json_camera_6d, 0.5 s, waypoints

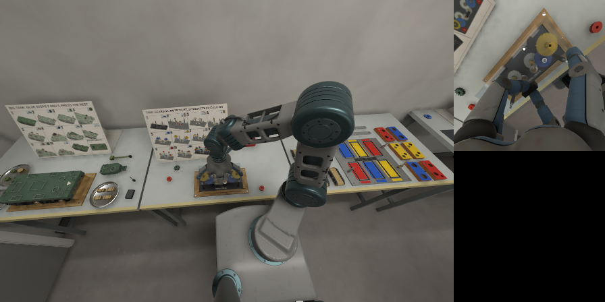R -32 113 698, -1 58 82, 8 81 -57, 7, tips 0 -12 156, 97 0 156, 0 13 156, -98 0 155. Base. Camera 755, 0 -58 -82
{"arm": {"position": [-0.032, 0.113, 0.698], "rotation": [0.996, -0.066, 0.053, 0.084, 0.815, -0.574], "gripper": 0.007, "thumb": [0.000, -0.012, 0.156], "index": [0.097, 0.000, 0.156], "middle": [0.000, 0.013, 0.156], "ring": [-0.098, 0.000, 0.155]}, "base": [0.000, 0.000, 0.000]}

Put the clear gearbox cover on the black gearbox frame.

{"arm": {"position": [-0.031, 0.115, 0.701], "rotation": [0.996, -0.066, 0.052, 0.084, 0.819, -0.567], "gripper": 0.000, "thumb": [0.000, -0.002, 0.151], "index": [0.098, 0.000, 0.156], "middle": [0.000, -0.002, 0.148], "ring": [-0.098, 0.000, 0.155]}, "base": [0.000, 0.000, 0.000]}
